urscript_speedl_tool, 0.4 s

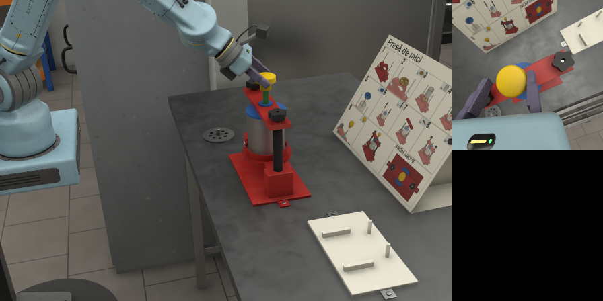R 60 485 1219, 72 69 -4, -6 0 -100, 63. Base. Camera 736, -3 47 88, 100 5 0

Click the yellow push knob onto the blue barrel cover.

speedl(in_tool([0.009, 0.008, -0.078, 0.00, 0.00, 0.00]), a=5)
rq_move(31)
set_base([0.000, 0.000, 0.000])
